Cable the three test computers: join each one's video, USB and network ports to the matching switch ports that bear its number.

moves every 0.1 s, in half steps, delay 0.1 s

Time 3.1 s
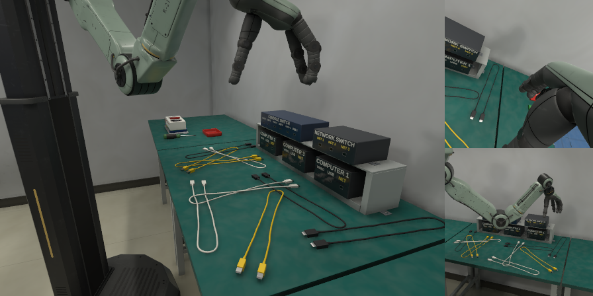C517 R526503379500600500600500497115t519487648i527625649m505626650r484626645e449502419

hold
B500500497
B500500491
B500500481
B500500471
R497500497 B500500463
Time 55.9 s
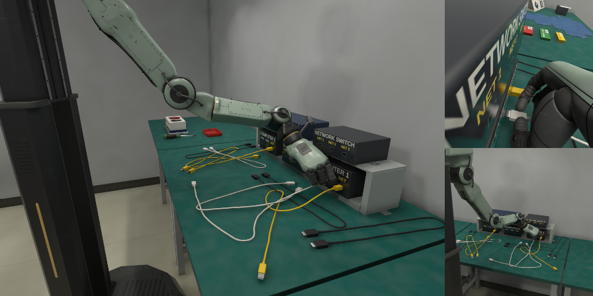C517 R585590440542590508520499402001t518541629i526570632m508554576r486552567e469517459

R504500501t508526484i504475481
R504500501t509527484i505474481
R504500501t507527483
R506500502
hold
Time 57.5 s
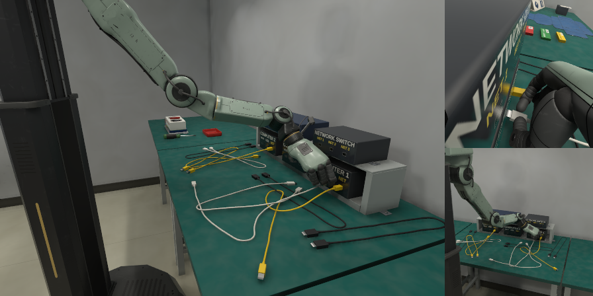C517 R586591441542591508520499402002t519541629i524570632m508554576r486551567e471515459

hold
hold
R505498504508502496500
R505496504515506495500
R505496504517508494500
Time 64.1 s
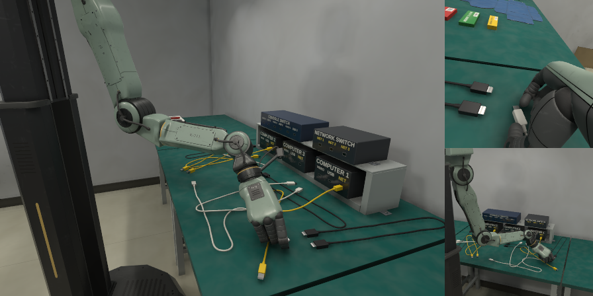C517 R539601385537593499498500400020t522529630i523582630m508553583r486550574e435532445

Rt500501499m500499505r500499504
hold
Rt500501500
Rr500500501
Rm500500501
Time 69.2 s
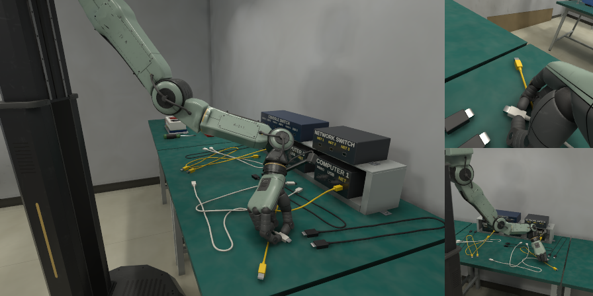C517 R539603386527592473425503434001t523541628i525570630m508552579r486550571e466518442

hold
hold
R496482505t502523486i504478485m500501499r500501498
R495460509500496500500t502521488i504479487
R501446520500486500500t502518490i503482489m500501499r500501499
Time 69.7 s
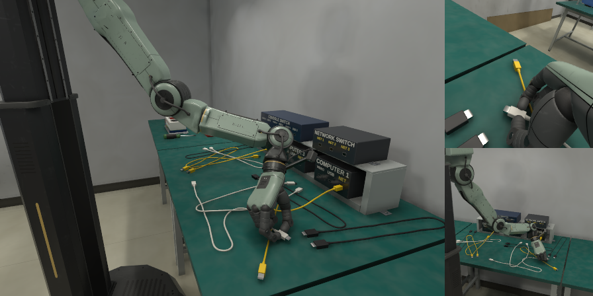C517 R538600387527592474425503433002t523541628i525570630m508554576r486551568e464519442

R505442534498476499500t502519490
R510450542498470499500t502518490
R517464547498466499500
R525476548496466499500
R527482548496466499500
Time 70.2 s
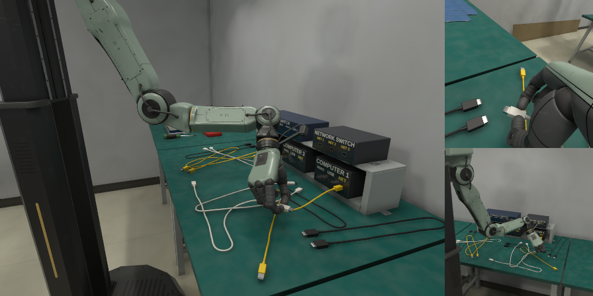C517 R542587397534592480445502417002t523541628i525570630m508554576r486552567e452526448

R531486550499466497500t502516491i502484490
R533490550499466497500t501512494i501487493
R536490552499466497500t501508496i499490494m500500499r500501499
R538494552499466497500t502506498i498492496
R541498551499466497500t502508496i501491495
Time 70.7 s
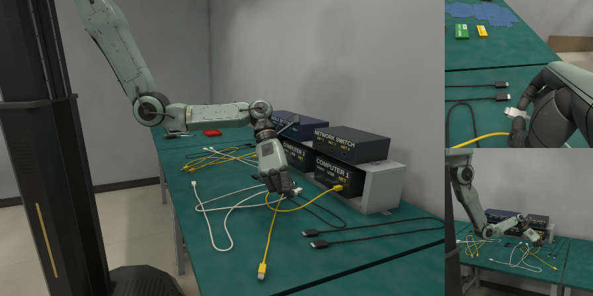C517 R551584412540591490474501403003t522540628i525570630m508554575r486552567e447529452

R544500554499464497500t501508497i501492496
R546504555499466497500t502509496i502491495m500500501r500499501
R550508555501466498500t502511495i502489494
R556514557501466498500t502513494i502487493
R560520558499466496500t502515493i503486492
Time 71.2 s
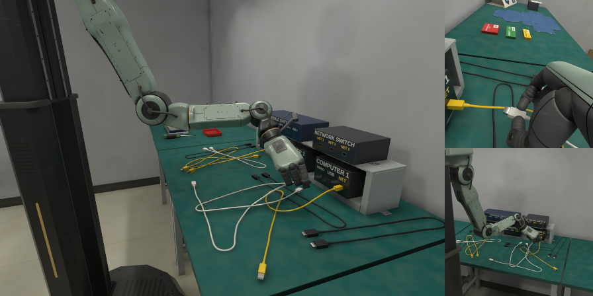C517 R565585427542591503507500400003t522540628i524570630m508554576r486552567e448528455

R559522549501474496500t502517492i503484491
R553522534501484498500i503483490
R545518523t503518491i502482489
R533514514
R517506506
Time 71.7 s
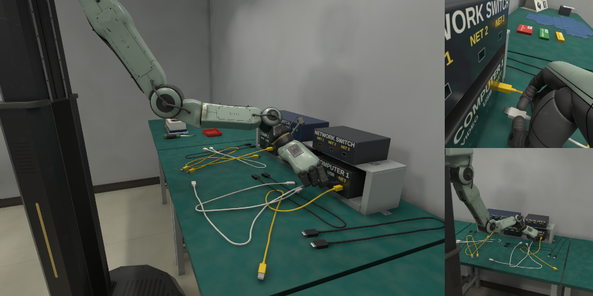C517 R579591439542590510524499403003t522541628i524570631m508554576r486552567e459523457

Rt503517492i504483490
Rt502513494i503486493m500500499r500501499
Rt501509496i502490495
Ri502491495
hold
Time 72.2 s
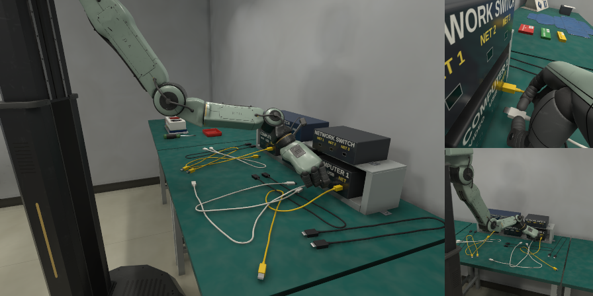C517 R580591439543590510524500403003t522540628i524570631m508554575r486553566e461522457

Rm500500501r500499501
hold
hold
hold
R492500497t501508497
R485500494t501507498i501492496
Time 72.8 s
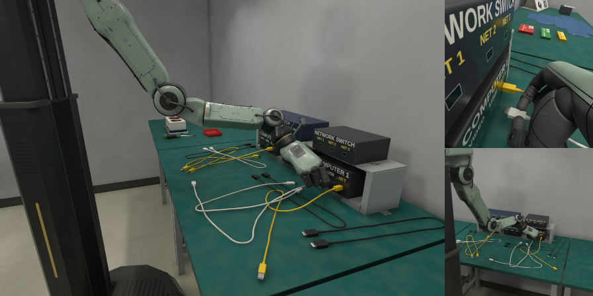C517 R580591439543590510524500403003t522540628i525570631m508554576r486552567e461522457

R483500494i501493496
R485498494t502506498
R491500497i501494497
R498500499
Rt501505498
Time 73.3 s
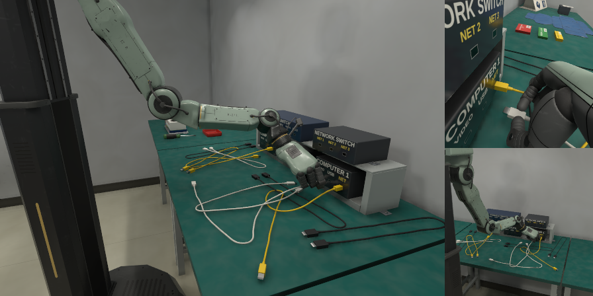C517 R577591437543590510524500403003t522540629i524570631m508554576r486552567e457524456

hold
R496500499
R481496493
R462494482
R446490461501506503500
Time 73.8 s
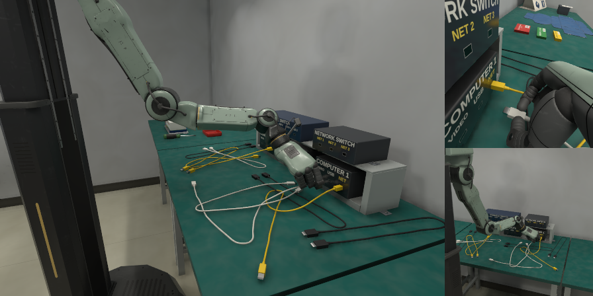C517 R574591436542590510524500403003t522540629i524570631m508554576r486552567e455525456

R440488442501510503500
R441492429499514504500t500507497i501493496
R443498424498516506500t501508497i502492496
R445504422499516504500t501509496i502491495
R447510425499516504500t501510496i502490495
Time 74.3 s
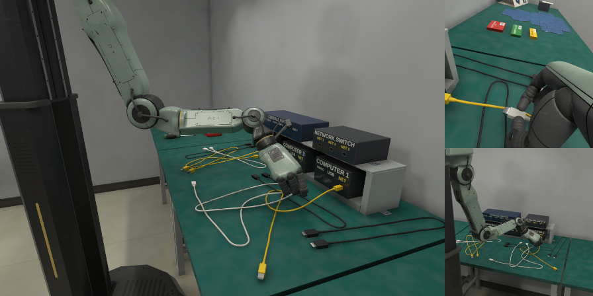C517 R558589418540591505513500401003t522540629i525570631m508554576r486552567e442531452

R446518427501516504500t501509496i501491495
R449524430501516504500t501507497i501492496
R459536444499512504500t501505498i501495497
R474542465497508503500
R488540485
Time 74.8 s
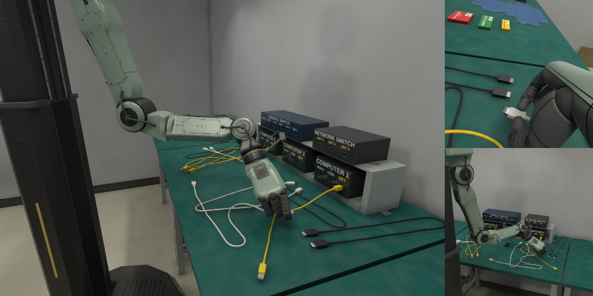C517 R544596400538593501500501400003t522540629i524570631m508554576r486552567e436532449

R497532497t501506498i501493497
R500518500500500500500t501505498i501494497
hold
hold
Rt500505498
Rt500504499i501496498
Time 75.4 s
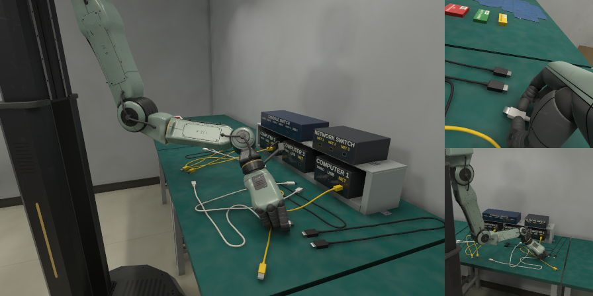C517 R543602399537593500499500400003t522540629i524570631m508554576r486552567e436532448

Rt500501499i500499499
Rt501500500i500501500
Rt500499500
Rt500499500
Rt500499500i500501500
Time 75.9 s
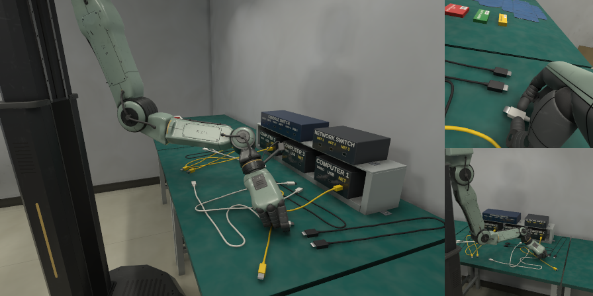C517 R543602399537593500499500400005t523539629i524572631m508554576r486552567e436532448

Rt500497500i500503500
Rt500493501i499508499m500499504r500499503
Rt500490501i499510499m500498508r500499506
Rt500493501m500498509r500499506
Rt500498499m500500507r500499507
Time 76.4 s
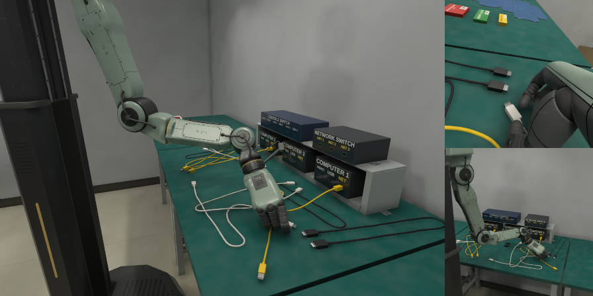C517 R543602399537593500499500400016t522531630i523580630m508553580r486551570e436532448

Rt500501499m500500505r500499506
Rm500500504r500499505
hold
Rr500499501
hold
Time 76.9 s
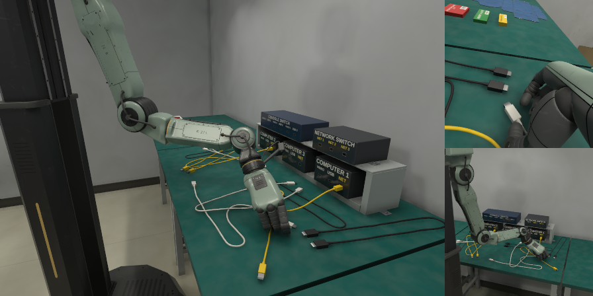C517 R543602399537593500499500400019t522530629i523583630m508552589r487548580e436532448

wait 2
R498484499
R494466500
R481464499503500497500
R466470500506500496500
R466480500504500495500
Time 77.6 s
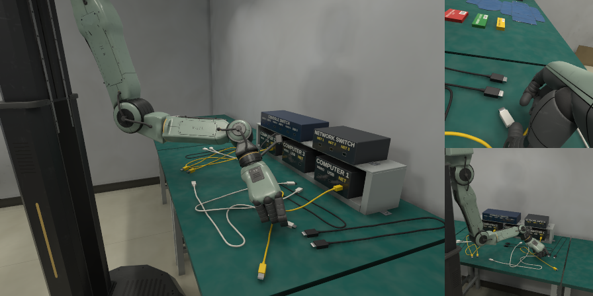C517 R540596399539592501499502400019t522530629i523583630m508552589r487548580e433533449

R474488501503500497500
R487496502
hold
hold
hold
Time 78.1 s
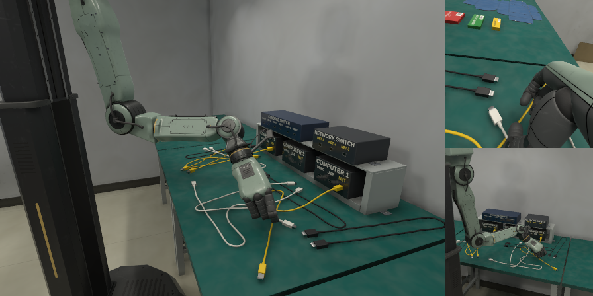C517 R536593400540592503499504400019t522530629i523583630m508552589r487548580e426534450

R502500501500510500500t500502500i500499500
R506502502500518500500t500505500i500495500
R511502504500528500500t500502499i500498499
R514502507500536500500t500499500i500499500
R516502508499538502500t500501500i500498501
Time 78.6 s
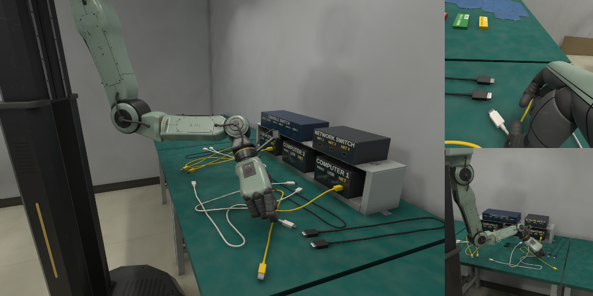C517 R537593400541591496482504402014t522533628i523580630m508552589r487548580e431534450

R516504508501538503500t500502499i500497499m500500499r500500499
R516504508501538503500t500501500i500499500m500501500r500500501
R517504506501538503500i500499500r500500501
R520508503501538503500t500503499i500496499m500500499r500500498
R522514499502534501500t500501500i500500501m500500501r500500499
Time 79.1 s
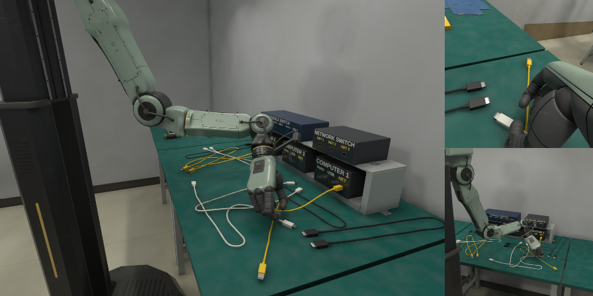C517 R542595401535592482447504415013t522534629i523578630m508553589r487548580e448528450

R518524496502520501500
R511534493i500502501m500500501r500500501
R504530495
R501522498500500500500
R500512500
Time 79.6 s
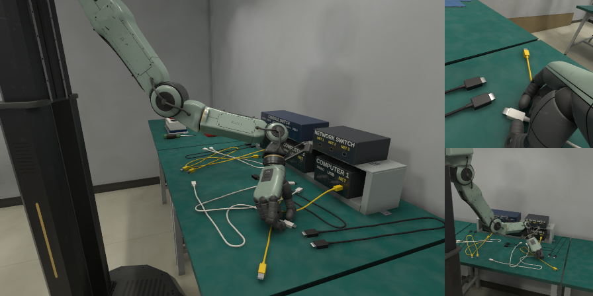C517 R545602400532592478437504423012t522535629i524578631m508553590r487548579e462521448

hold
hold
Rt500503500i500497500
R502504501t500505500i500496500
Ri500496500
Ri500496501
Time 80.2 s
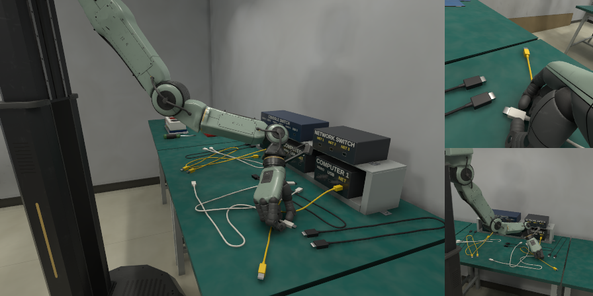C517 R545603400532592478436504423007t522538629i524575630m508553590r487548579e464520448

Ri500496501
Rt500501500i501496501
Rt500498500i500499500
Rt501509495i502490495m500500498r500500499
Rt502520490i503482490m500499496r500500496
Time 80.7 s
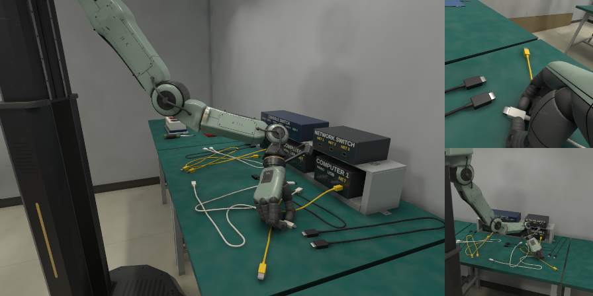C517 R545603400532592478437504423004t523539629i524571630m508553590r487548579e464520448

Rt503526485i505476485
Rt503525486m500500496r500500496
Rt503523488i501478486m500500496r500500497
Rt504526485i504475483m500500496r500500497
Rm500500496r500501497
